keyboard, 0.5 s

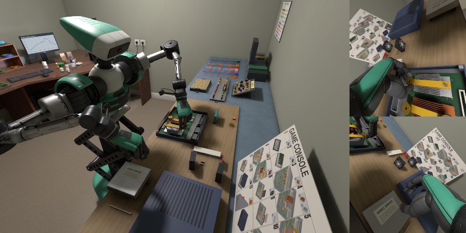R -154 481 457, 0 100 0, 100 0 8, 32, tips 15 23 125, 23 71 126, 6 70 126, -10 40 66, -22 39 60. L 30 566 763, 1 100 2, -22 -2 98, 17, tips 15 -32 124, 24 -65 125, 6 -63 124, -10 -42 56, -22 -42 51. Base. Camera 644, -1 55 83, 100 1 0

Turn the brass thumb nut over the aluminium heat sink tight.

R> x1 L> d1 e45 x15
